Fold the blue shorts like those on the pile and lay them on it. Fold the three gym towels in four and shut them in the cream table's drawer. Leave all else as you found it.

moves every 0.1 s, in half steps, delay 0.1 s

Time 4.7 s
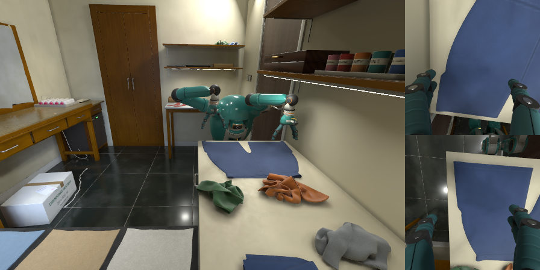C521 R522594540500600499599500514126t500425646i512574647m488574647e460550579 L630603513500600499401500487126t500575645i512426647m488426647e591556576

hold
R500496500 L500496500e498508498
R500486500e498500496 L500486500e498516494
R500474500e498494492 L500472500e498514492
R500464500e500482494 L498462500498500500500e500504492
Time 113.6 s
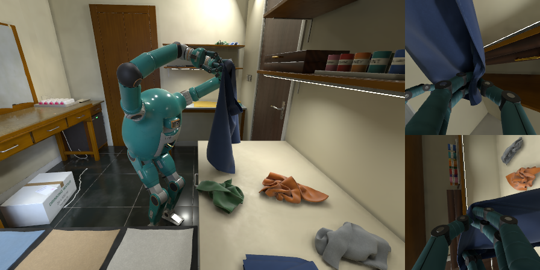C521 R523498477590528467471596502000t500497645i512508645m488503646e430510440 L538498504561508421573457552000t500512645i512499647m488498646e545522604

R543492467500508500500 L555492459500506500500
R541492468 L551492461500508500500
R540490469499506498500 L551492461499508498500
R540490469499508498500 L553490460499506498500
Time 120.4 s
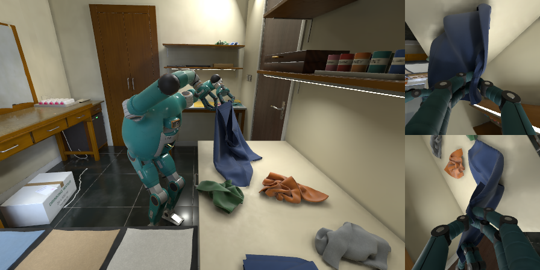C521 R522556515564572473441569543000t500497645i512508645m488503646e465520458 L545555534533558426594476524000t500511645i512498647m488497646e528535651

hold
hold
E497508
L499500503t500472484 E490530
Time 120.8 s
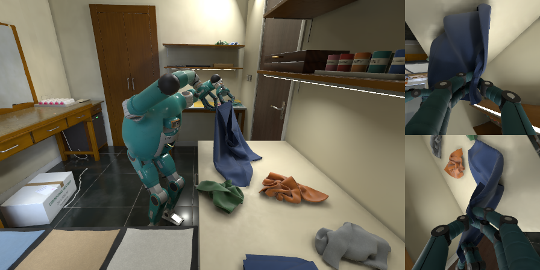C521 R522556515564572473441569543000t500497645i512508645m488503646e465520458 L545555534533558426594476523000t500511645i512498647m488497646e528535651

E482555
E478567
E481557
hold
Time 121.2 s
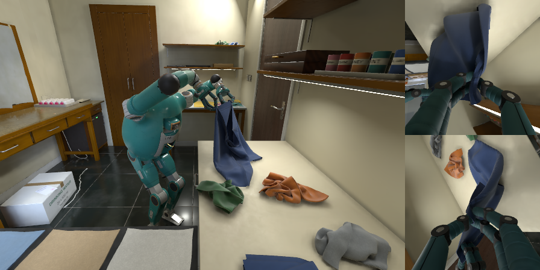C521 R522556515564572473441569543000t500497645i512508645m488503646e465520458 L545555534533558426594476523000t500511645i512498647m488497646e528535651

hold
hold
hold
hold
hold
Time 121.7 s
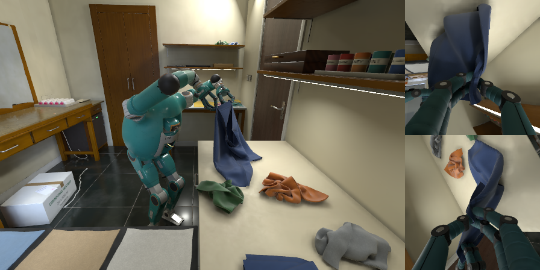C521 R522556515564572473441569543000t500497645i512508645m488503646e465520458 L545555534533558426594476523000t500511645i512498647m488497646e528535651

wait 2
R500500500
L501500502
R500500497 L502500499 B499501500
R502500496 B498502500
R502500496 L502500499 B498502499
R501498494 L502500496 B498502499
R501500492 L502500493 B497503499
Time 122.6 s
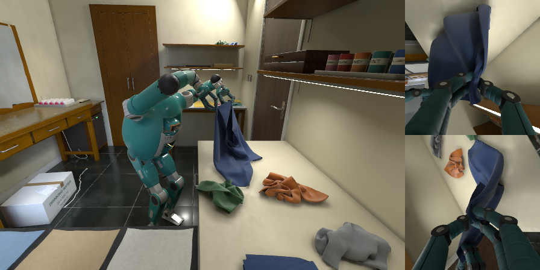C521 R522556515564572473441569543000t500497645i512508645m488503646e464520459 L545555534533558426594476524000t500511645i512498647m488497646e529536651

R502500490 L502500493 B496504499
R502498490 L503500495 B496504499
R502498490 L503500495500498500500 B496504499
R503500487e491496492 L504500489 B495505499
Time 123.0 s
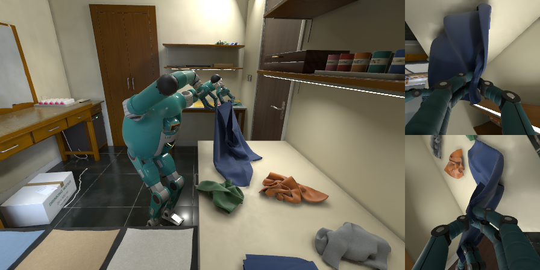C521 R522556515564572473442569543000t500497645i512508645m488503646e463521459 L545555534533558425594476523000t500511645i512498647m488497646e531536651

R504500486500498500500 L504500489 B494505499
R503500487 L502500490 B494506498
R503500485 L504500489 B494506498
R506500482 L507500486500498500500 B494507498
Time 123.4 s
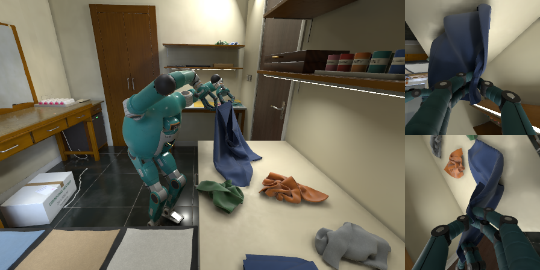C521 R522556515564572473442569543000t500497645i512508645m488503646e460521460 L545555534533558425594476523000t500511645i512498647m488497646e533537651

R506500482 L506500485 B493507498
R506498482 L506500485 B492507498
R505498481500498500500 L506500485 B492508498
R506500479 L506500482500498500500 B492508498
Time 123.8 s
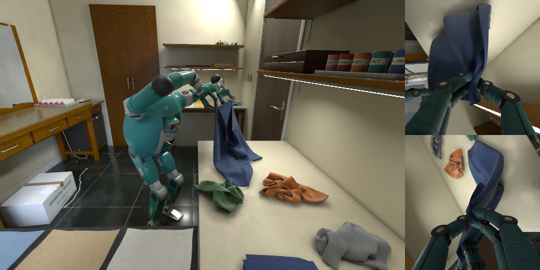C521 R522556515564572473442569543000t500497645i512508645m488503646e457522461 L545556534533558425594476523000t500511645i512498647m488497646e537538650

R508500478 L509500482 B491508498
R508500478 L507500481e512498477 B491509498
R505498478 L504498481502498499500 B491510497
R506498476498498501500 L507498481 B490510497
